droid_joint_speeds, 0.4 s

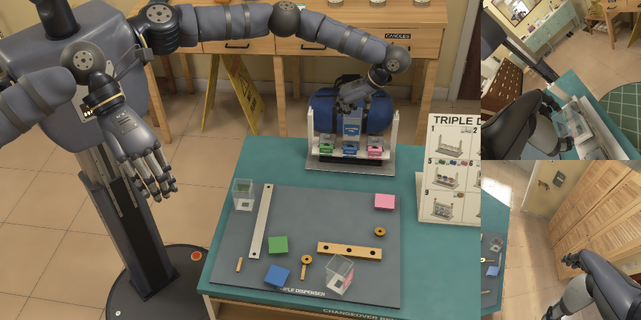R joints 112 30 -79 112 -101 97 -100, 484 -58 505, 0 0 -100, 100 0 0, 96, tips 15 -12 123, 21 106 124, 4 106 125, -13 107 122, -28 104 102. L joints 69 66 -83 45 103 -110 -163, 392 599 189, 0 1 -100, 79 61 1, 31, tips 15 -14 124, 15 -76 125, 6 -45 63, -10 -43 56, -22 -42 51. Torso joints 895. Base. Camera 1115 -274 1123, -60 39 -70, 63 77 -12

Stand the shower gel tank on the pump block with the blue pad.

[0.00, 0.00, 0.00, 0.00, 0.00, 0.00, 0.00, 0.00, 0.000, 0.000, 0.000, 0.000, 0.000, 0.000, 0.000, 0.000, 0.000, 0.000, 0.000, 0.000, 0.000, 0.000, 0.000, -0.04, -0.02, 0.01, -0.03, 0.01, 0.03, -0.03, 0.83, 0.000, 0.000, 0.000, 0.000, 0.000, 0.000, 0.000, 0.000, 0.000, 0.000, 0.000, 0.000, 0.000, 0.000, 0.000, 0.000, 0.000, 0.000, 0.000]
